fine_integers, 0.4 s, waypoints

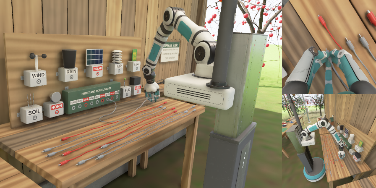R 567 -326 41, 1 -36 -93, -2 93 -36, 7, tips 0 -12 141, 11 -2 146, 7 10 143, -7 7 142, -9 -4 145. Base. Camera -370 1099 514, 58 -78 -25, -79 -60 6
56680,-32571,4057,-303,30853,-5666,688,0,-1159,14089,1148,-247,14569,743,979,14270,-738,739,14245,-941,-391,14465,0,0,0

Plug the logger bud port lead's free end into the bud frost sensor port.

56661,-32380,5275,-318,30862,-5680,1436,0,367,13025,-2753,848,10868,-1257,-1621,11570,1362,-1661,11545,2460,924,11163,21,9,3
